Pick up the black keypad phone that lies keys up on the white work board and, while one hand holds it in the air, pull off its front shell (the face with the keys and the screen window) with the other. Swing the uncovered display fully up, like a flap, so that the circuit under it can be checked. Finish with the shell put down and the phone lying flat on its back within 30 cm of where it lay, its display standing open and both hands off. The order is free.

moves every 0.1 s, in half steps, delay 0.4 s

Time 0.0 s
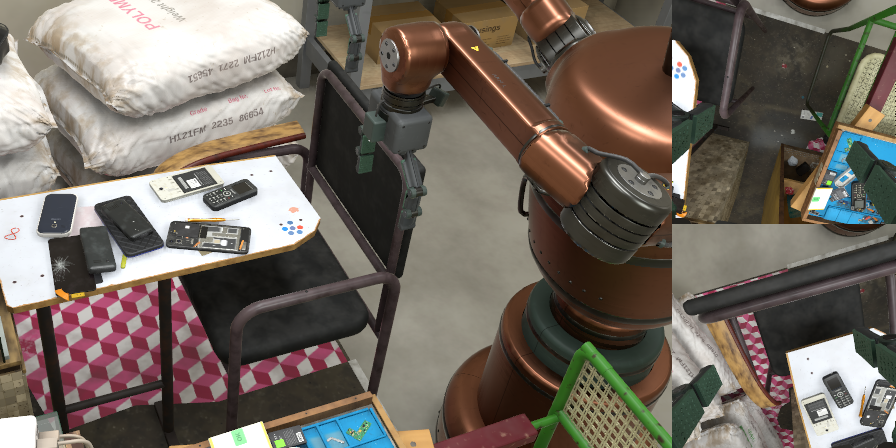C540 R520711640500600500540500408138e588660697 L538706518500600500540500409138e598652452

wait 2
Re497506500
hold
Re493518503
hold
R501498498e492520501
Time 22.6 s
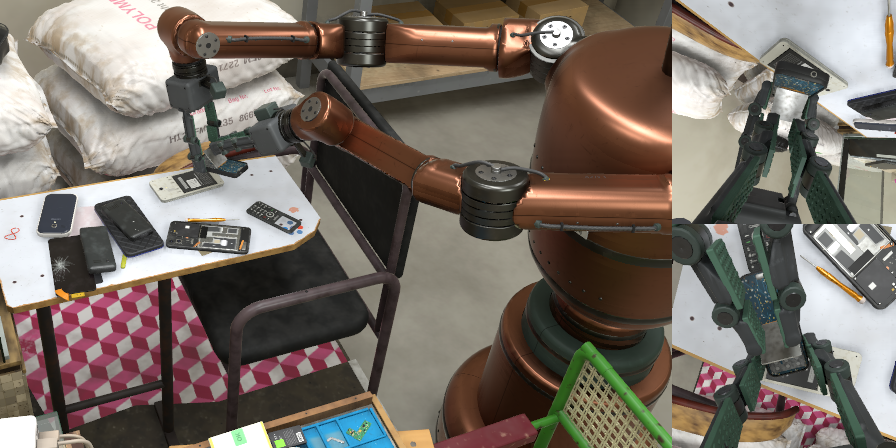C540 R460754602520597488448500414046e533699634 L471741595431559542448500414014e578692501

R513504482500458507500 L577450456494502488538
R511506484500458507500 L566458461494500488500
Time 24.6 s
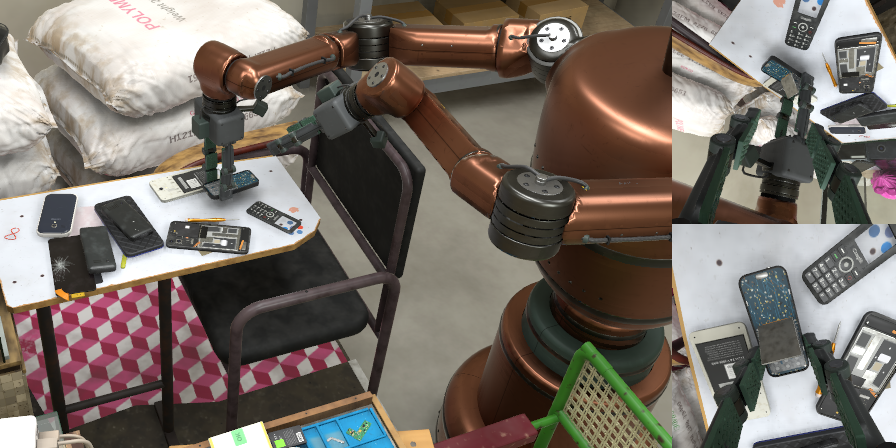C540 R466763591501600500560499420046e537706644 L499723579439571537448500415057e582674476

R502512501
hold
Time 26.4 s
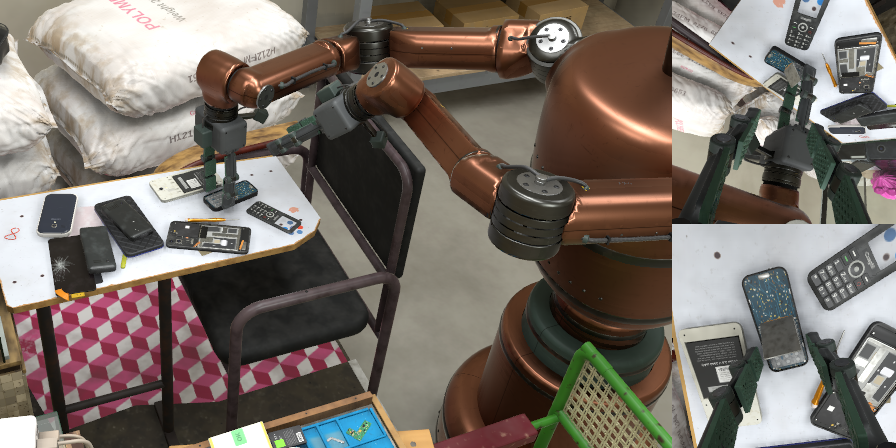C540 R467763591500600500563500422053e538707645 L499723579439571537448500415057e582674476

R514414512e500434522
R513432509e500440517
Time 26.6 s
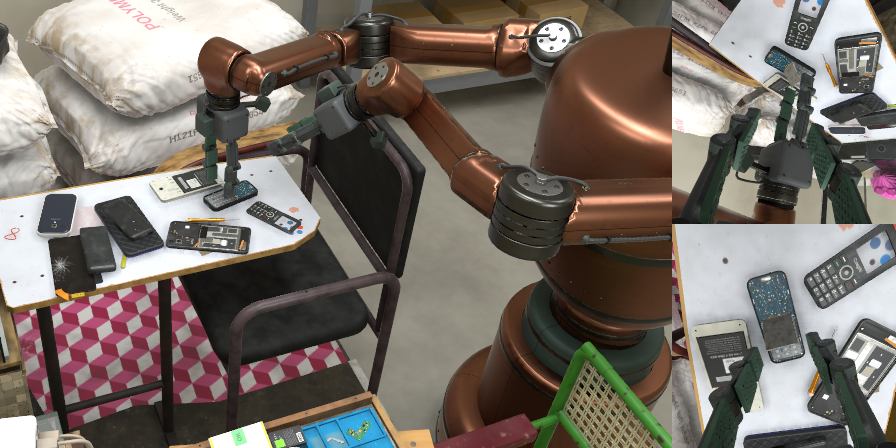C540 R468755591500600500563500422053e537703646 L499723579439571537448500415057e582674476

R508446506e501446513
R505470503
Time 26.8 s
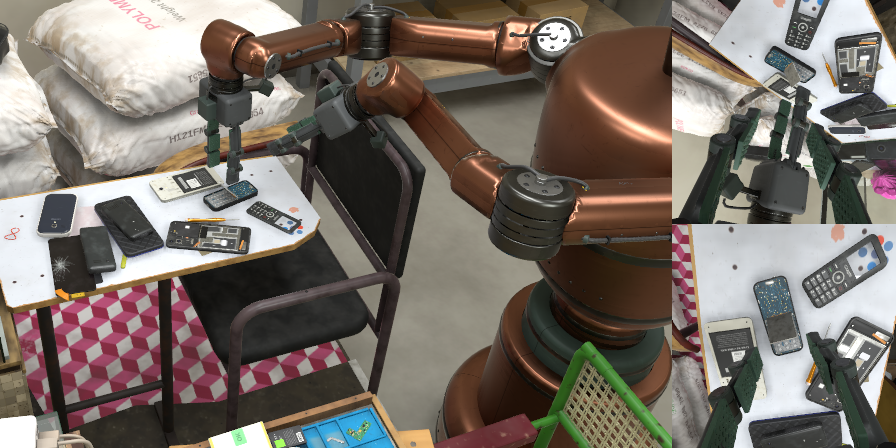C540 R469746592499600500563500422060e537698648 L499723579439571537448500415057e582674476

R502484501
hold
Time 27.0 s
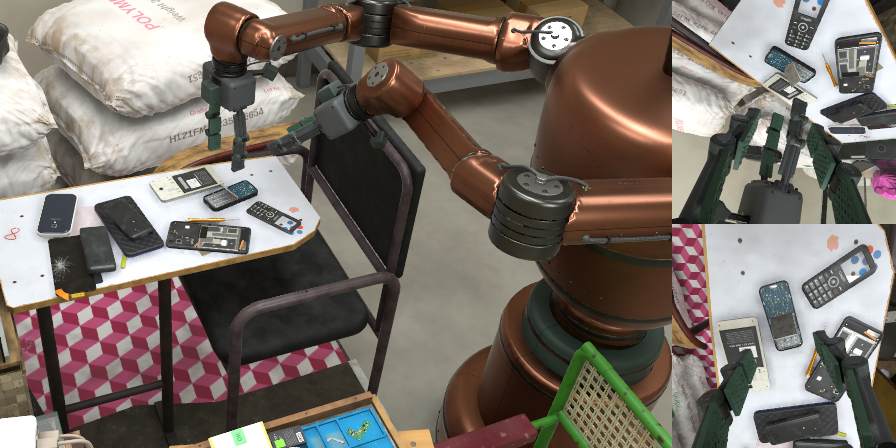C540 R470740593499600500563500422077e537693650 L499723579439571537448500415057e582674476

hold
hold
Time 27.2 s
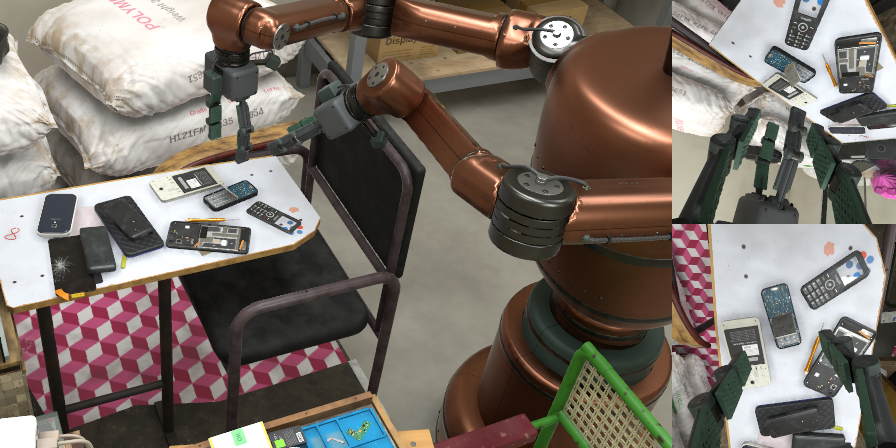C540 R470736593500600500563500422080e537688651 L499723579439571537448500415057e582674476

hold
hold
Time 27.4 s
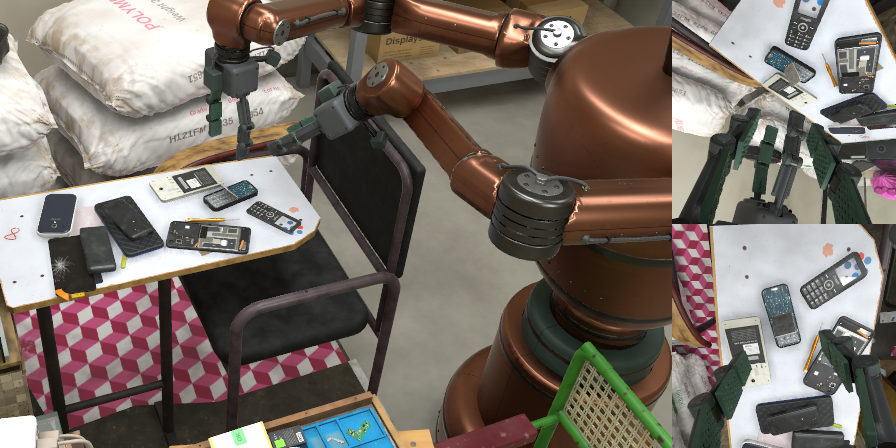C540 R471736593500600500563500422080e537688651 L499723579439571537448500415057e582674476

hold
hold
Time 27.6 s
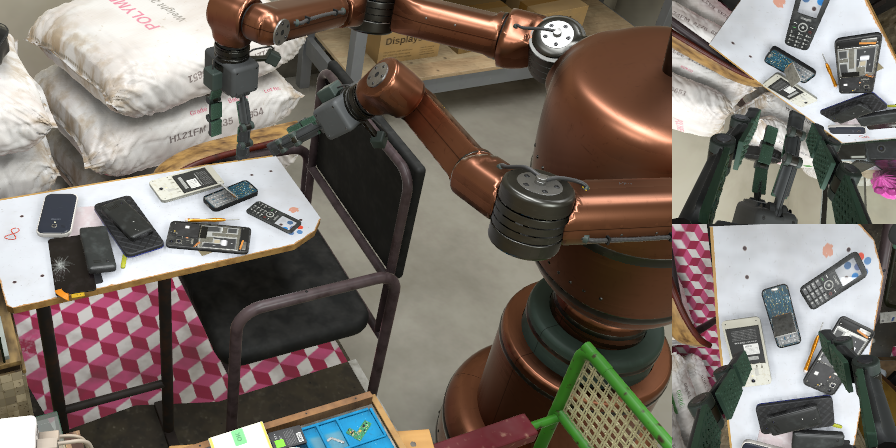C540 R471736593500600500563500422080e537688651 L499723579439571537448500415057e582674476

hold
hold
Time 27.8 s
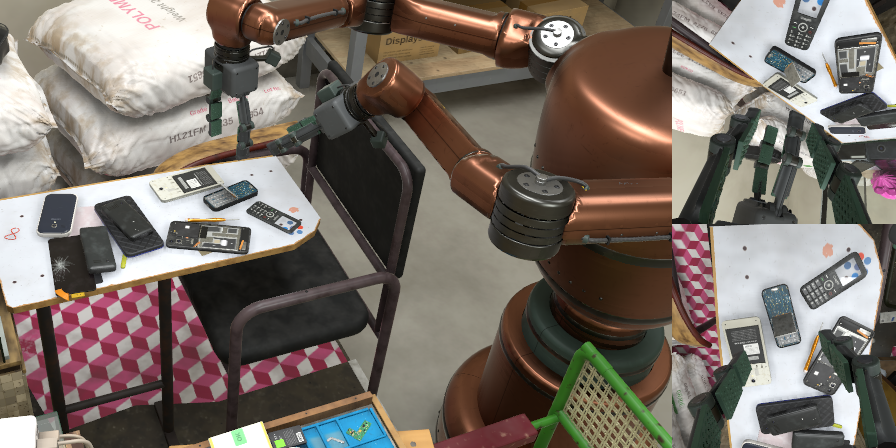C540 R471736593500600500563500422080e537688651 L499723579439571537448500415057e582674476

hold
hold
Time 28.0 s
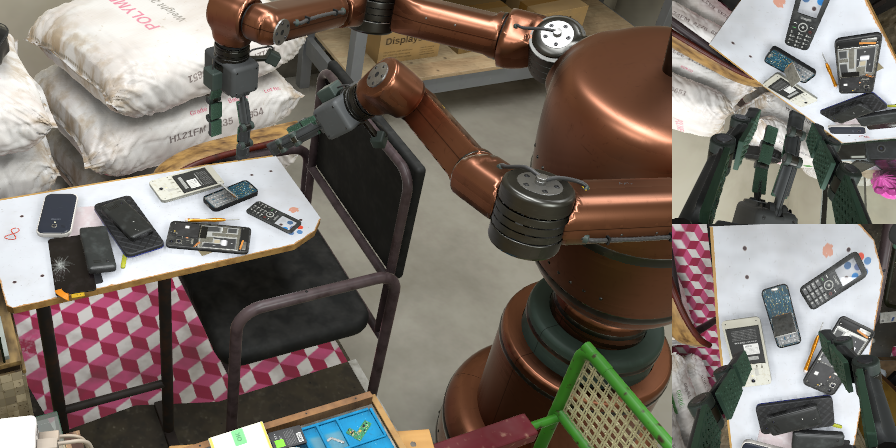C540 R471736593500600500563500422080e537688651 L499723579439571537448500415057e582674476

done
